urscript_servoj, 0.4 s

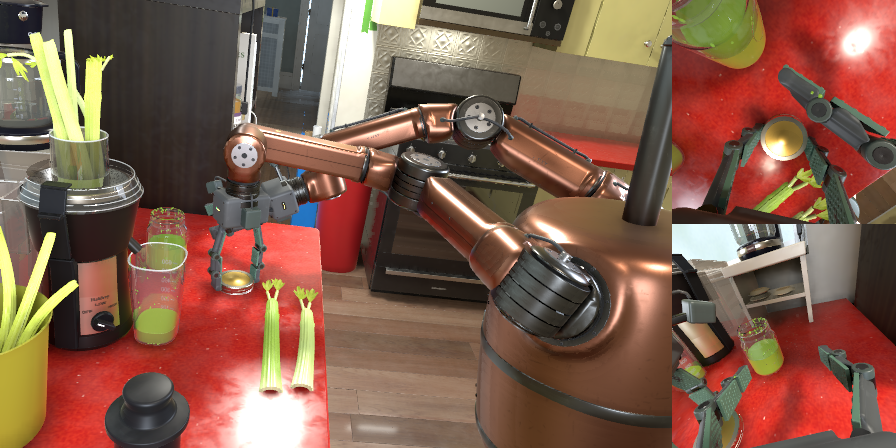R joints 126 10 -129 55 -112 -14 78, 761 304 87, 48 79 -38, 86 -52 0, 112. L joints 111 -10 106 80 -92 -96 121, 628 341 24, 0 -1 -100, -21 -98 1, 72. Torso joints 302. Camera -98 959 569, 57 -72 -39, -73 -66 15
servoj([2.1988, 0.1705, -2.2503, 0.9539, -1.9549, -0.2398, 1.3581]) # right
rq_move(48) # right
servoj([1.9349, -0.1814, 1.8536, 1.3890, -1.6108, -1.6750, 2.1034]) # left
rq_move(123) # left
set_torso([0.302])

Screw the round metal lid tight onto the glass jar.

rq_move(138) # left
